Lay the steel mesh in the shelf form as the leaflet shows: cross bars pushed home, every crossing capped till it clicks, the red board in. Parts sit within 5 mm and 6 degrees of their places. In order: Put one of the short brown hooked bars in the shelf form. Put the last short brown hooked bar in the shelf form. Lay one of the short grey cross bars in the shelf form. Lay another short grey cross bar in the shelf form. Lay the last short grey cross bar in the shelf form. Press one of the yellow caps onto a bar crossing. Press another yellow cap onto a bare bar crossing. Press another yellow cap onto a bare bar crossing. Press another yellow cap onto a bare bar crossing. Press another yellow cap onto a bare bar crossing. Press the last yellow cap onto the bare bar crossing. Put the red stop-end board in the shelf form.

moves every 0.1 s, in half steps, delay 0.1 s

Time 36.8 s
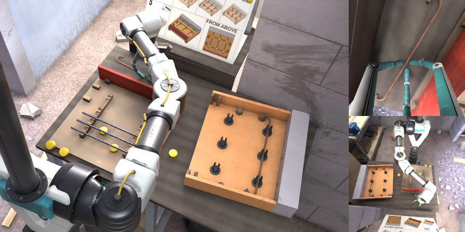C554 R488805521499600499445498416018t500484699i513508700m487508699e506724431

Rt500501500i499499500m501499500
R498502497t500504500i496497500m504497500
hold
Rt500504500i496497500m504498500
Rt500499500i496497500m505498500
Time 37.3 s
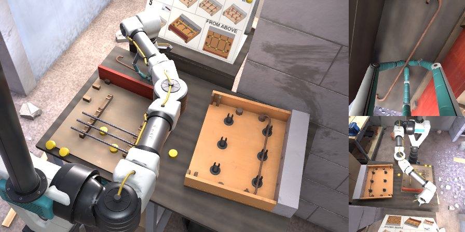C554 R488805520499600499445499416011t500487699i510506700m490506700e506724431

Rt500499500i496497500
Ri495497500m505497500
Ri495497500m505497500
Ri495497500
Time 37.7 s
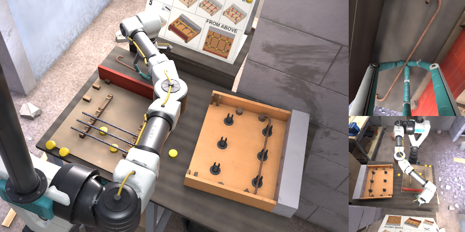C554 R488805520499600499445499416006t500486700i506503700m494504700e506724431

Rt500504499i495497498m504497498
Rt500508497i491495495m508495495
hold
Rt500507498m509495497
Ri492495497
